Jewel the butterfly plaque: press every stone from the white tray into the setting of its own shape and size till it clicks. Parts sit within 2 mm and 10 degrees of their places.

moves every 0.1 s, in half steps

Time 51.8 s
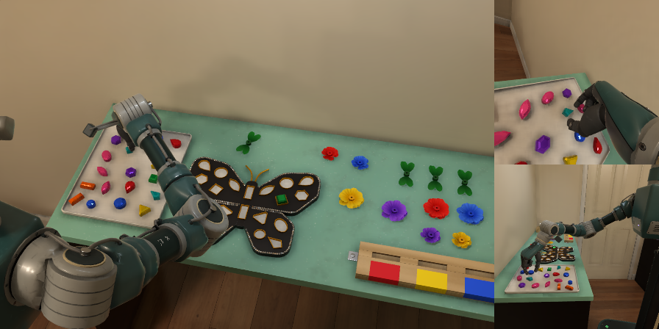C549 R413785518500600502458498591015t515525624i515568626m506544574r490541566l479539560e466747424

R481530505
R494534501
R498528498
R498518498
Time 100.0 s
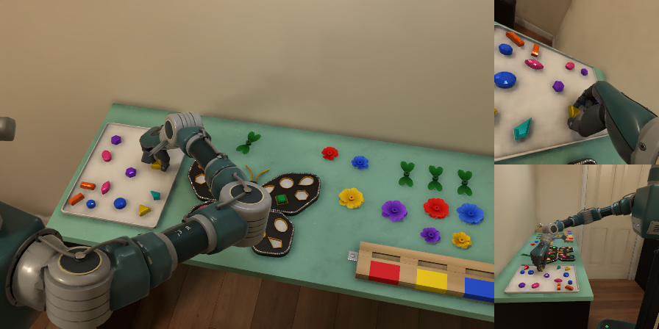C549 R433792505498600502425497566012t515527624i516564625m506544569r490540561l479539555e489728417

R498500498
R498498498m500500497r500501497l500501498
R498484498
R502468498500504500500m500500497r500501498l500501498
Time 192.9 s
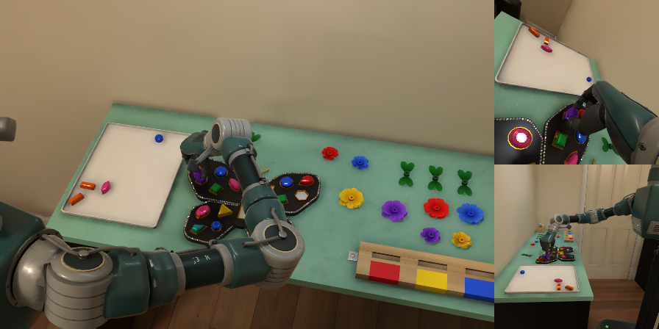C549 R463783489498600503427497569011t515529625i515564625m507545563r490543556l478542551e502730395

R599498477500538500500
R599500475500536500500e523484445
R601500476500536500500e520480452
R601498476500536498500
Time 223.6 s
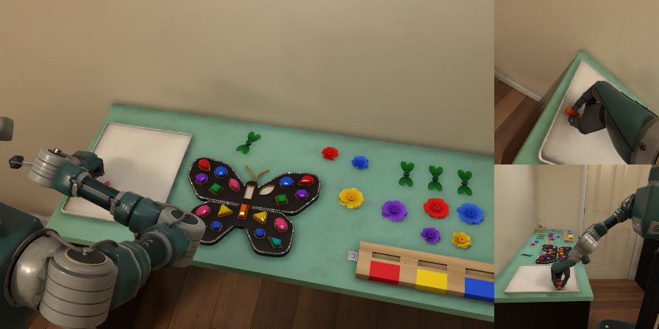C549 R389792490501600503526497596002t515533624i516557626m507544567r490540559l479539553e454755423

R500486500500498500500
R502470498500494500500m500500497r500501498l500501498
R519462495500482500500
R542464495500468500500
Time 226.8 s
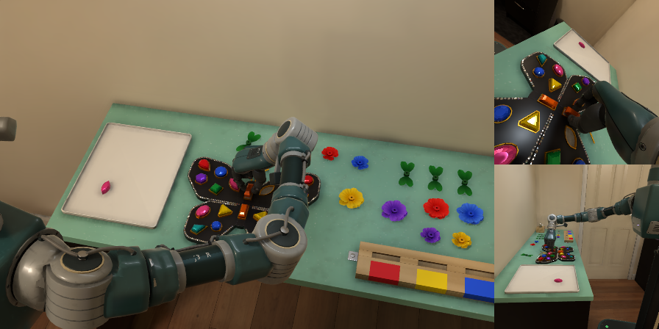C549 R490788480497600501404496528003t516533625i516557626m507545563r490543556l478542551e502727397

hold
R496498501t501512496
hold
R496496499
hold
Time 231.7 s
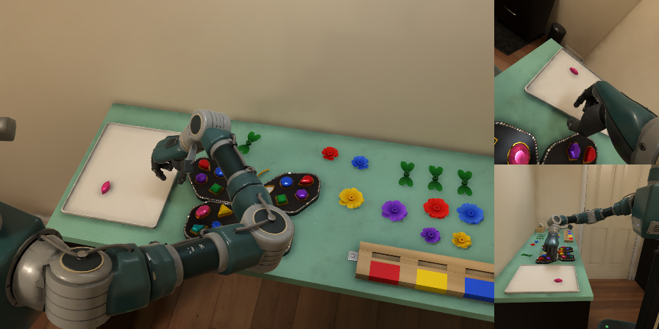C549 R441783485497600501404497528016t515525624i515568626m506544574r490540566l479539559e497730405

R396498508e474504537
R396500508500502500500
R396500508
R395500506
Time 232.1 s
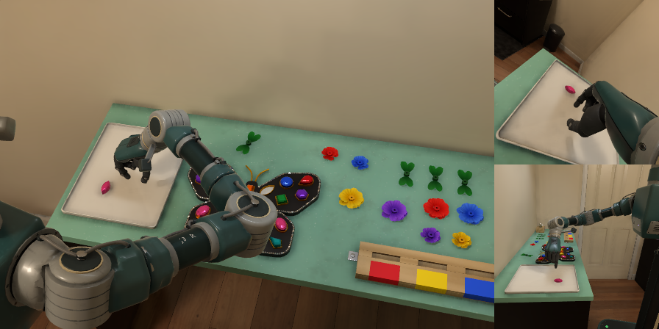C549 R419782487497600500404497529016t515525624i515568626m506544574r490540566l479539559e490731414

R402502507502500500500
R410508506
R432516504502502500500e466508528
R454522502e477508518
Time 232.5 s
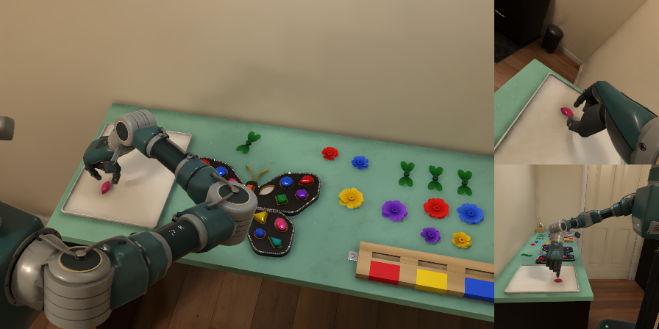C549 R402785488497600501405497530016t515525624i515568626m506544574r490540566l479539559e482733422

R478528500
R492532499
R500528500
R498520500
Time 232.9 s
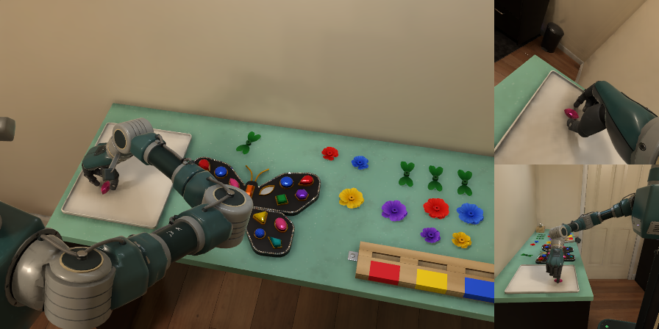C549 R401791488497600501405497530016t515525624i515568626m506544574r490540566l479539559e479736422

hold
R498502498
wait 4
R498502498
hold
hold
Rt500505500i500494500
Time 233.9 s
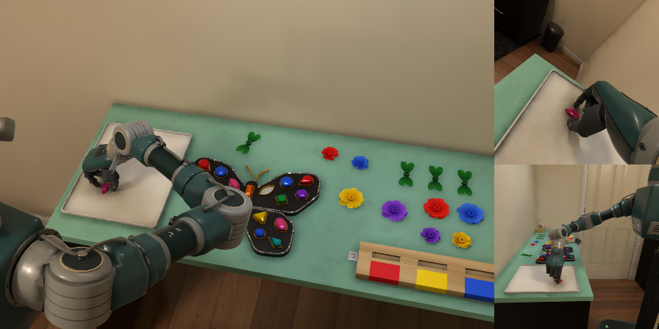C549 R401792488497600502405497530015t515525624i515568626m506544574r490540566l479539559e479737422

hold
Rt500505500i500493500
Rt500505500i500493500
Rt500505500i501493500
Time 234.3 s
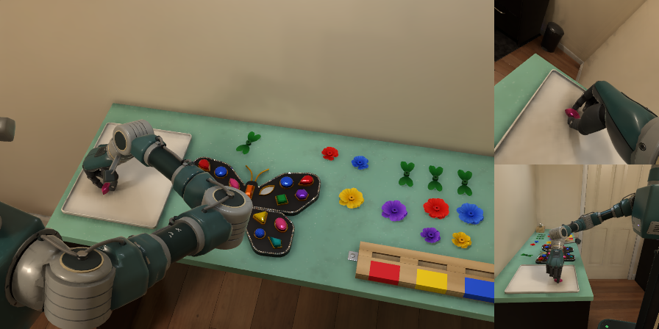C549 R401792488497600502405497530007t515529625i515560626m506544574r490540566l479539559e479737422

Rt500502499i501497499
Rt500506498i501494497m500500499
Rt501511497i502490496m500500497r500500497l500500498
Rt501514496i501488496
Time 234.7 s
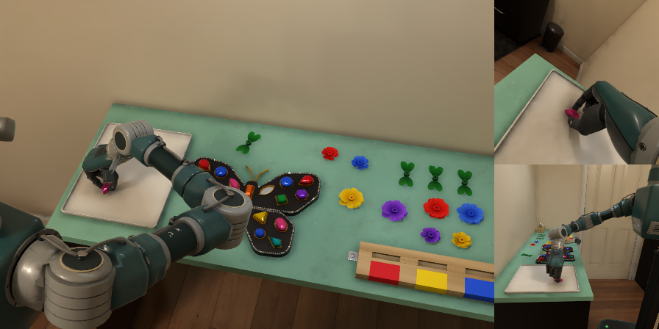C549 R401792488497600502405497530007t515529625i516558625m506544573r490540565l479539559e479737422

Rm500500497r500500497l501500497
Rt501512497m500500497r500500497
Ri502489496m500500497l501501498
Rm500500497r500500497l500500498
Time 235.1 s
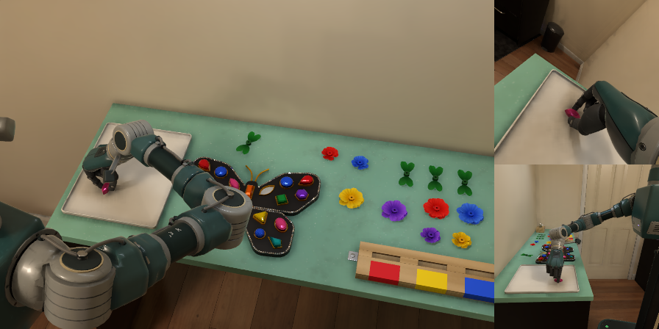C549 R401792488497600502405497530006t515530624i516558625m506544569r490540561l479540555e479737422

hold
Rm500500497r500501497l500500498
R498492500
R498476500500502500500t502512497m500500497r500501498l500501498
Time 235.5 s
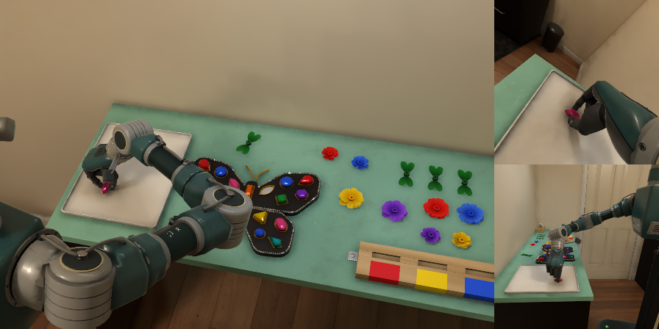C549 R401791488497600501405497530006t515530624i516558625m507544565r490541558l479540553e479736422

R510464498500506500500
R533462494500512500500
R562468493500516500500m500501498r500501499l500501499
R582478494500518500500
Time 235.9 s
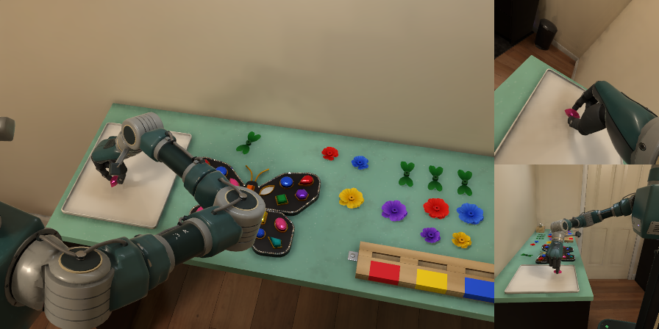C549 R411783488497600502408497539006t515530624i516558625m507545563r490541557l478541552e485733418

R594490492500518500500e552484448
R600498491500518500500r499501499e549484445
R604498492500518500500
R604500492500518500500
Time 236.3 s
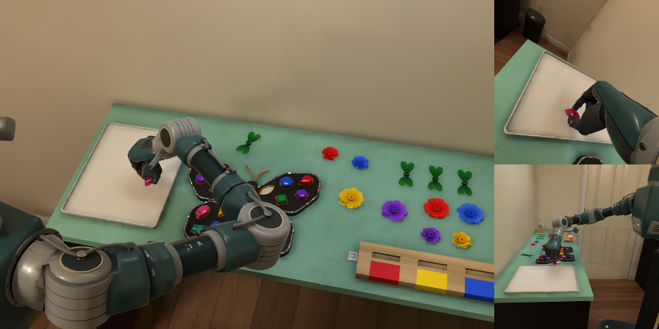C549 R433783486497600503414496551006t515530624i516558625m507545562r490542556l478542551e496730406

R604500492500518498500
R604500492500518498500
R604500492500518500500
R604498492500518500500e525486455
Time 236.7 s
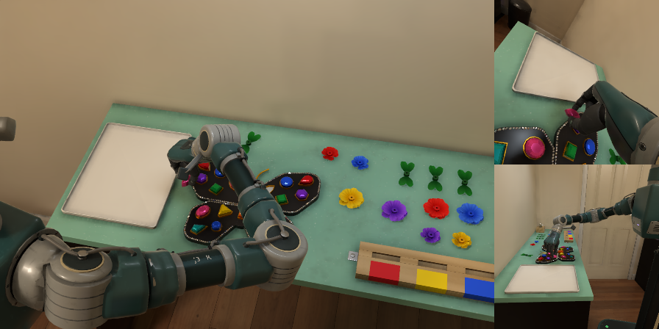C549 R456783484498600503422496562006t515530624i516558625m507545562r490542556l478542551e503728395

R606498492500518498500e521484460
R606498492500518498500e516488463
R604500492500518500500e513492467
R604500492500518500500e511490472
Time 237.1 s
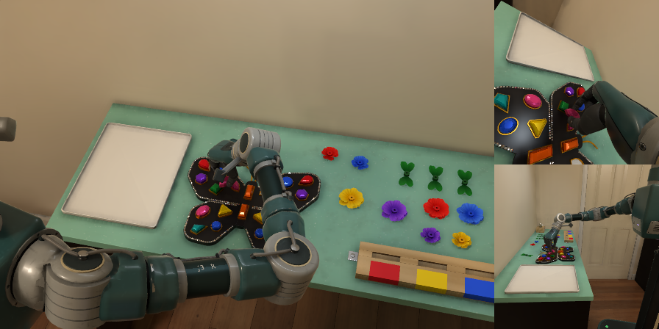C549 R479783483498600503431497572006t515530624i516558625m507545562r490542556l478542551e507726386

R600500493500518498500
R594502492500518498500
R578508492500518498500
R556512496500516500500
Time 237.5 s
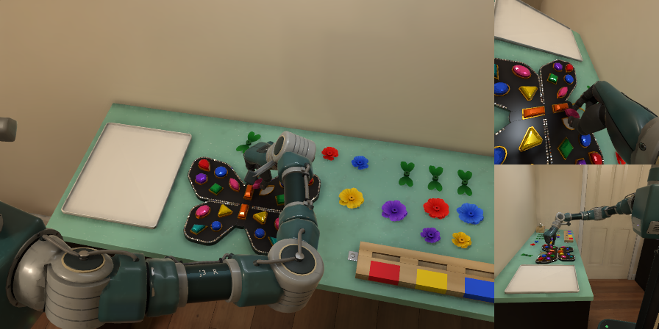C549 R498784481499600503441497581006t515530624i516558625m507545562r490542556l478542551e508725382

R530514497500512500500
R510516498
R500514498
R496510501
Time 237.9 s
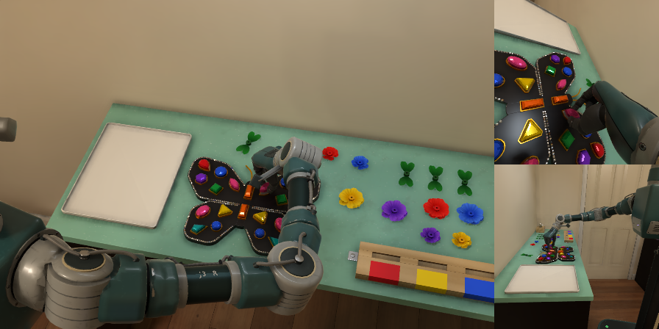C549 R501787481499600503444497583006t515530624i516558625m507545562r490542556l478542551e508726382

R498504500
hold
hold
R496498499
hold
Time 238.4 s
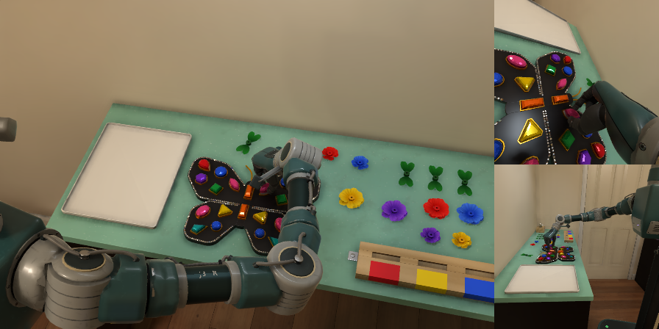C549 R501788481499600503444497583006t515530624i516558625m507545562r490542556l478542551e508726382

R498500498
R498504498
R498506498
R498508498
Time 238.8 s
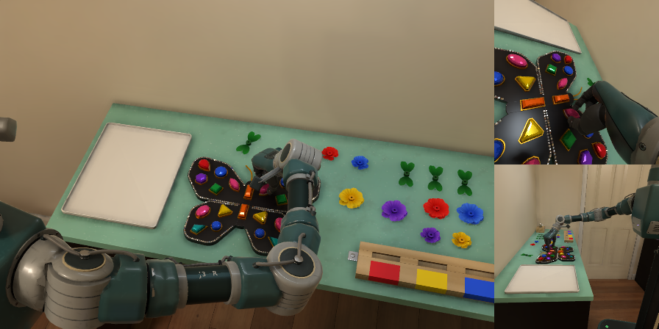C549 R501789481499600503444497583006t515530624i516558625m507545562r490542556l478542551e508727382

R498506498
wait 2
R496500499t501506499i501495499
Rt500499500i500499500
R496498499i500501500
Rt500498500i500501500
Ri500502500
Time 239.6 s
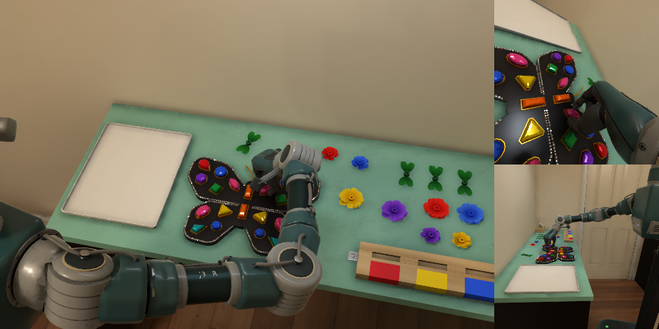C549 R501790481499600503444497583010t515528625i516560626m507545562r490542556l478542551e507727382

R498496498t500498500i499503500
R498486500t500496500i499506500m500499504r500500503l500499501
R498478500t500498500r500499503l501498505
R495478507t500501500m500499508r500498507l500499504
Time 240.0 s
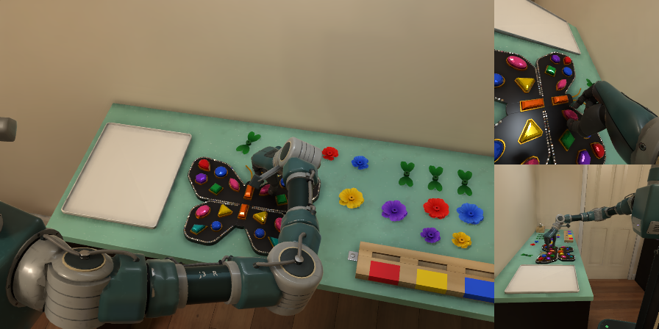C549 R501787481499600503444497583015t515525625i515566626m507544566r490541559l478540554e508726382

R490482514m500500505r500500504
R485488519m500501504r500500504l500500502
R485496519m499500502
R490506512m499500502r500500502l501500502
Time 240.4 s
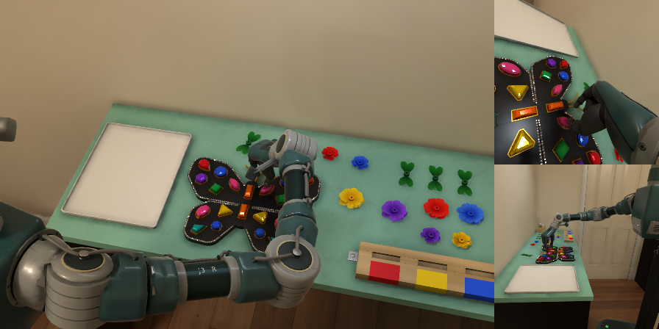C549 R499785485499600503444497583013t515527625i515567626m506544571r490541564l478540557e507726385

R495514505m500500502r500500502
R498516500m500500502l501500502
R498520498r500499501
R498524498m500500501r500499501
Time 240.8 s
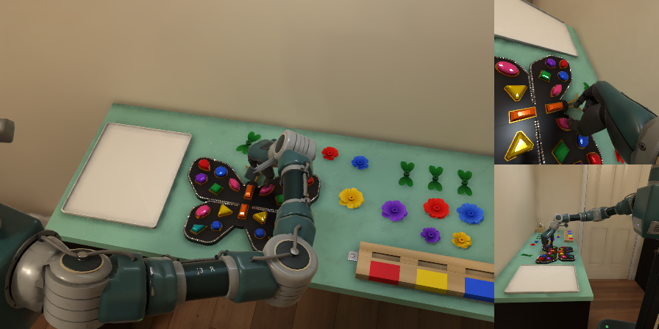C549 R499786486499600503444497583013t515527624i515567626m506544573r490540566l479540559e506727386

R497528496m500500501l500499501
hold
hold
R495506497t499495500i500505499e503496495
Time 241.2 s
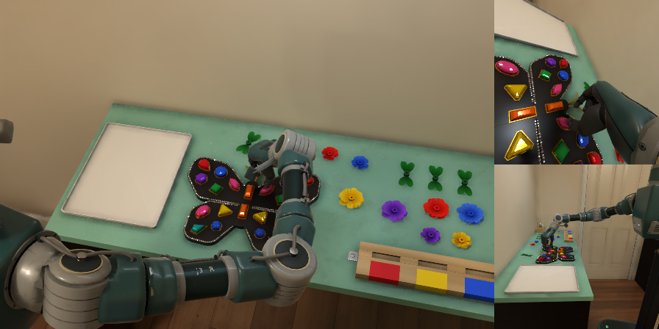C549 R499786486500600502444498583013t515527624i515567626m506544574r490540566l478539560e506727387

R495486497t499488500i500511500
R498462498t500479500i500515500
R495442495t500480500i500517500
R489446482t500483500i500517500
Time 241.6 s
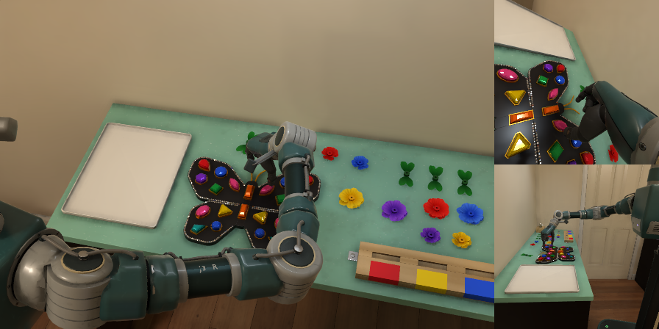C549 R498778485499600503444497583044t515506624i515586626m506544574r490540566l478539560e508723385

R482458467t500486500i500517500
R473454450t500485499i500516498
R467442437i500510498
R461434430
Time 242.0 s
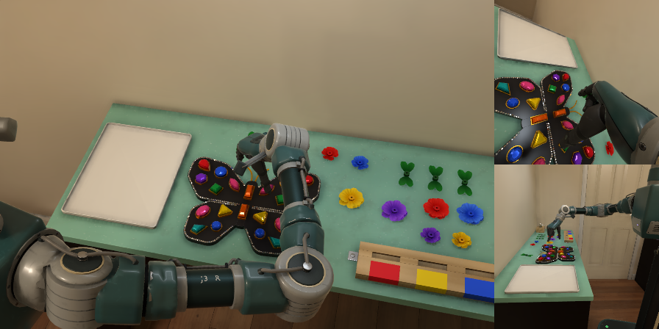C549 R493768474500600503444497583070t515489623i515604624m506544574r490540566l478539560e511718374

R464436431i500503499e511464437
R470448444e507468450
R477464461
R486482480
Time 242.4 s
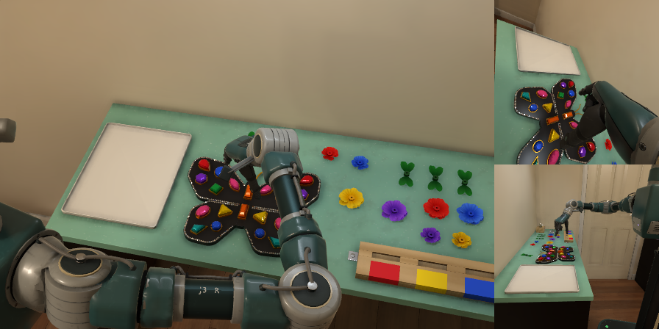C549 R488759464500600503444497583071t515488623i515606624m506544574r490540566l478539560e513712363

R495492493
hold
hold
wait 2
R496498501
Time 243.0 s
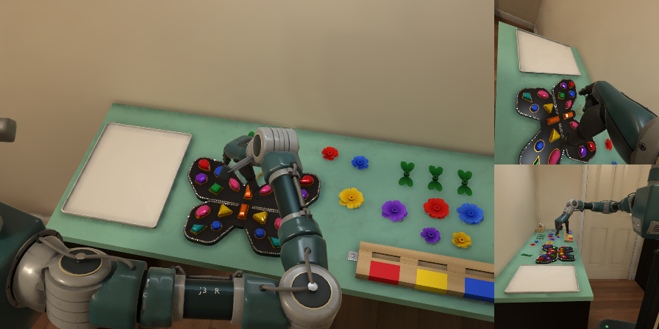C549 R488758463499600503444497583071t515488623i515606624m506544574r490540566l478539560e513712362

hold
hold
hold
hold
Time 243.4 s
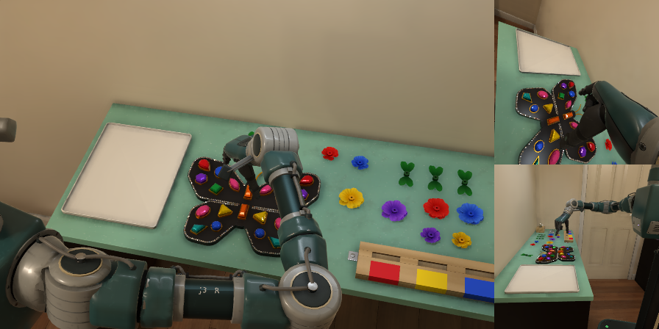C549 R487757463499600503444497583071t515488623i515606624m506544574r490540566l478539560e513712363

hold
hold
hold
hold
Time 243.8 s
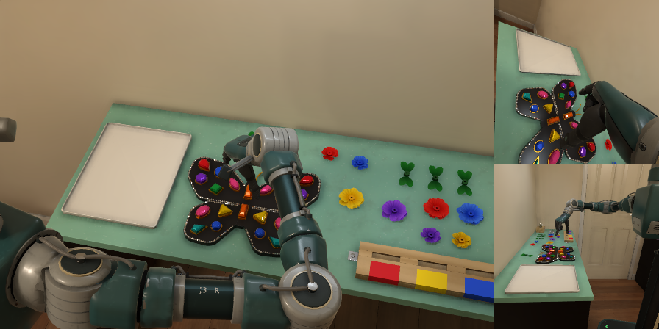C549 R487757463499600503444497583071t515488623i515606624m506544574r490540566l478539560e513712363

done
